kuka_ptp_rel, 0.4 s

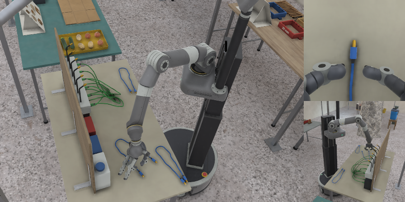R joints -46 67 13 89 22 23 -33, 321 557 850, -21 31 -93, 63 77 12, 26, tips 0 -26 158, 30 124 157, 0 24 160, -30 119 162. Torso joints 943. Base. Camera 231 1498 2454, 5 -68 -73, -98 -17 9

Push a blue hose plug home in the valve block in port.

PTP_REL {A1 -2.08, A2 4.80, A3 -0.06, A4 -4.21, A5 0.64, A6 -1.48, A7 1.60}
